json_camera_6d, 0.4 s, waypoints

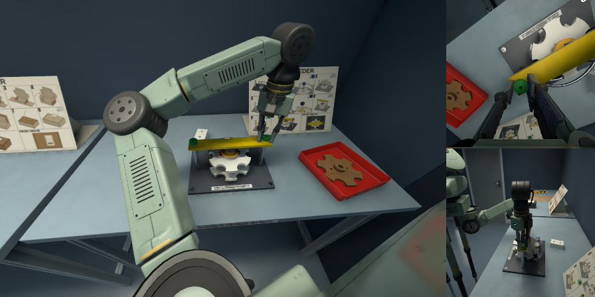R 141 -41 480, 0 73 69, -90 -30 32, 24. Base. Head -25 43. Camera 461, 0 -73 -69
{"arm": {"position": [0.141, -0.041, 0.480], "rotation": [-0.438, 0.616, -0.655, -0.899, -0.300, 0.319], "gripper": 0.024}, "base": [0.000, 0.000, 0.000], "head": [-0.440, 0.758]}

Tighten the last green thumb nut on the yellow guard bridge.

{"arm": {"position": [0.141, -0.041, 0.480], "rotation": [-0.452, 0.611, -0.650, -0.892, -0.309, 0.330], "gripper": 0.060}, "base": [0.000, 0.000, 0.000], "head": [-0.440, 0.758]}
